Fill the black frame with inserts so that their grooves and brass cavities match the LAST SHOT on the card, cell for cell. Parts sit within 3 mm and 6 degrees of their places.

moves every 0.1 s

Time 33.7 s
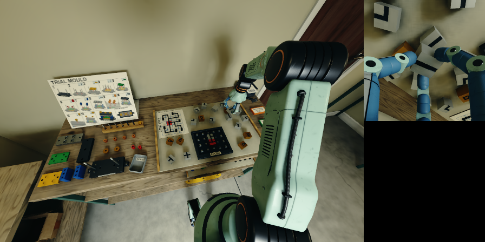C553 R581647382499600500413500451030t500480645i523511646m478510647e564537314

R478500456499508500500
R477500456499508501500
R477499456499508501500
R478499456499508500500
R477500456499509500500
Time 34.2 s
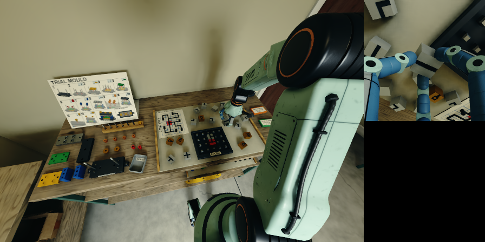C553 R568647358499600500406499465030t500480645i523511646m478510647e558523300

R478501457499509501500
R478503457499508501500
R479504459499508500500
R481505463499507500500t500503499i486497495
R486505473500505501500
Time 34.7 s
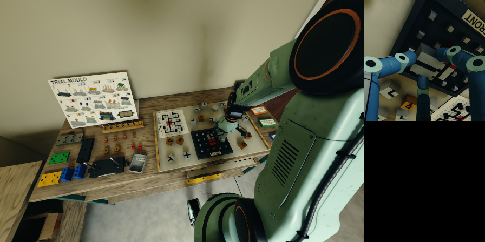C553 R557649337499600500402499479030t500480645i523511646m478510647e553516288

R492504484500503501500
R497502493499502500500m514497495
hold
hold
R499505500500499501500
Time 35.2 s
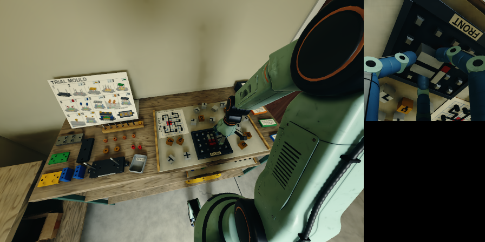C553 R555650334498600500402498482030t500480645i523511646m478510647e552515286

R499509500
R499511499
R498510499t500503499i490497496m510497496
R499506500t500501500i496499499m504499499
R500503500t500499500i501501500m499501500
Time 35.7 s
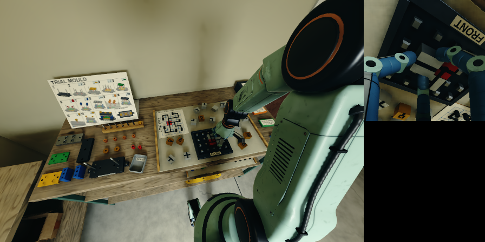C553 R555655334498600500402498481032t500479645i523511647m477511647e552517290

Rt500497500i503502500m497502500
Rt500495500i504503500m496502500
Rt500488501i508506500m492506500
Ri505505500m494505500
Rt500492501i503503500
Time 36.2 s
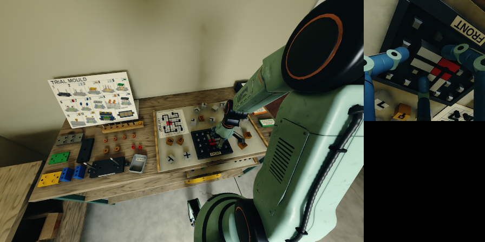C553 R555655334498600500402498481051t500468646i530517647m470516647e552517291

hold
R500496500m500501500
R499492500
R497489499500501500500
R492487497500503500500
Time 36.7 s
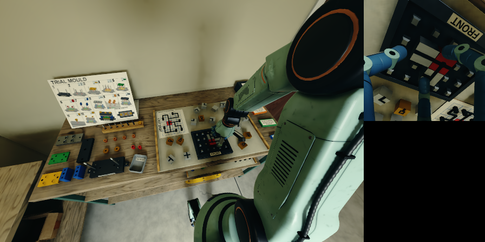C553 R554651333498600500402498482053t500465647i531517647m469517647e552516288

R481489493500508500500
R469494488500513500500
R458498484499516500500
R451499481499518500500
R449500480500519500500
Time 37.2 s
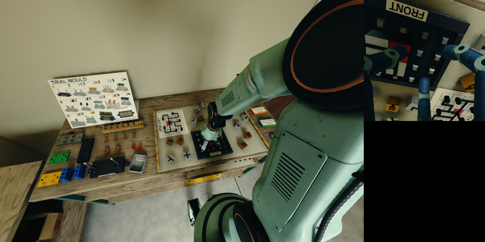C553 R534649326499600501400499509053t500465647i531517647m469517647e545513281

R449500480500519500500
R448500480499519500500
R448500480499519500500
R448503480499519500500
R449506481499519501500
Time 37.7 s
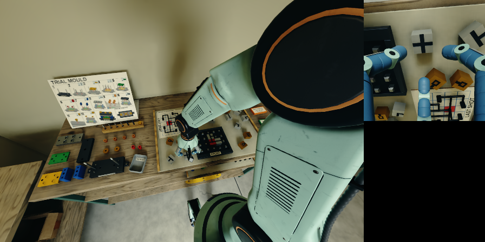C553 R506649316500600501410500543053t500465647i531517647m469517647e535513279

R451510482499518501500
R455513483500517500500
R467512487500513500500
R479509492499509501500
R490505497
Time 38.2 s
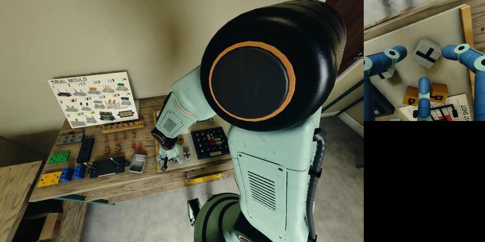C553 R488655309501600500423500564053t500465647i531517647m470517647e523517281

R497502499500501501500
hold
hold
R500504502
R500508504t500506500i495497500m506497500
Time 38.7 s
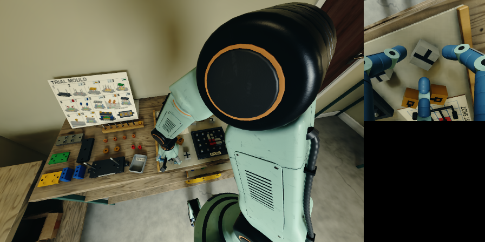C553 R487656309500600500423500564053t500466647i531517647m470517647e522518282

R500511503t500512500i489494500m511494500
R500511501t500512500i489494500m511494500
R500508500t500512500i489494500m511494500
R500504500t500505500i498500499m502499499
Rt500503498i493498497m507497497
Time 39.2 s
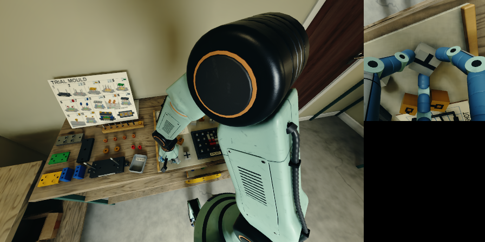C553 R487660310500600500423500564034t500478648i524512648m477512648e519521285

Rt500505496i488495494m512495494
Rt500507496i486493494m515494494
Ri487494494m514495494
hold
Rt500506498i486496495
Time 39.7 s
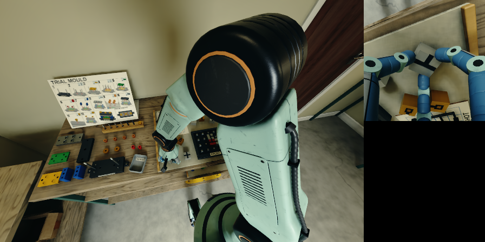C553 R487660310500600500423500564032t500478646i523511646m478512647e519521285

hold
Rm513496495
R500500500
hold
R500499500
R500495500
R500489500
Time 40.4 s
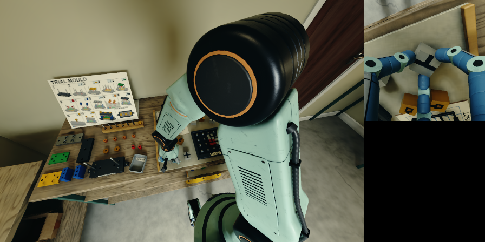C553 R487659310500600500423500564032t500478646i523512647m478512647e519520284

R500481500500501500500
R502476501500503500500i486496495m514497495
R507476503500511500500
R513479506500519500500
R519486509500526500500
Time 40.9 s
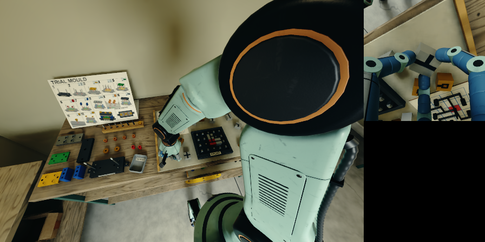C553 R490648311500600500434499576032t500479646i523512647m478512647e528514278

R523493510500531500500
R525498511500533500500
R525500511500533500500
R525500511500533500500
R525500510499533499500
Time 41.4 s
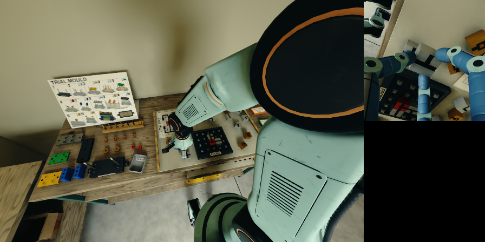C553 R502646316499600501483499599032t500479646i523512647m478513647e534513277

R525500510499533499500t500504498i485497494
R525500511500533499500
R526500511501533500500
R526500511501533500500i486497495
R525499511500533499500m515497494
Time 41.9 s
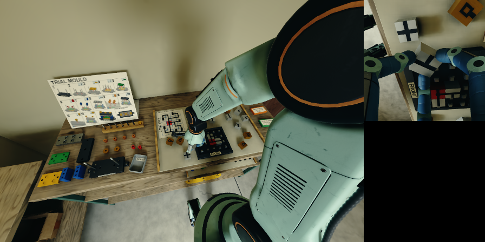C553 R517646322499600500550500587032t500479646i523513647m478513647e539512278

R525500511500533499500
R525501512500533500500t500503499
R525503511500533500500
R524505510500532499500i485497495
R521506509500529499500
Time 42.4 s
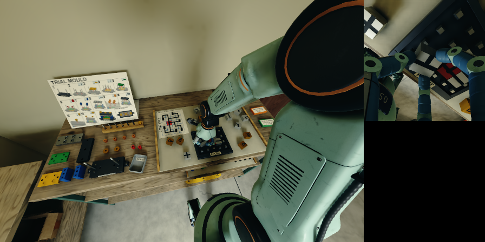C553 R531648328499600500591501541032t500478646i523513647m478513647e543513281

R515505507500522499500
R509503504500514500500
R504502501500507500500
hold
R500500500
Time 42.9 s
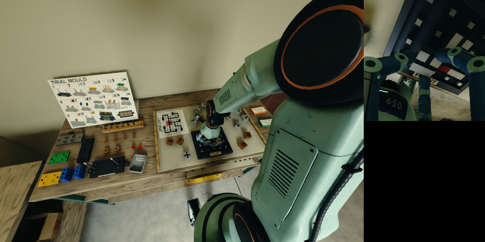C553 R536649330500600500598501518032t500478646i523513647m478513647e545514284

hold
hold
R500502500501500499500
R501504500
R501505500501500499500t500502499
R501506501
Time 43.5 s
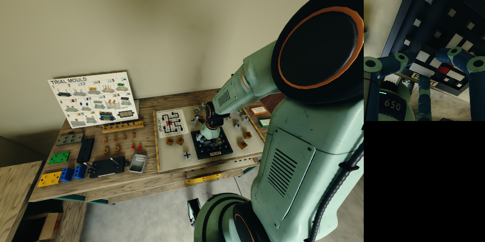C553 R536651330501600501598499518032t500478646i523513647m478513647e544514285

R500508500
R501509500i489497496m511497496
R501507500t500501500i496499499m504499499
R500504500t500499500i501501500m499501500
Rt500497500i503502500m497502500
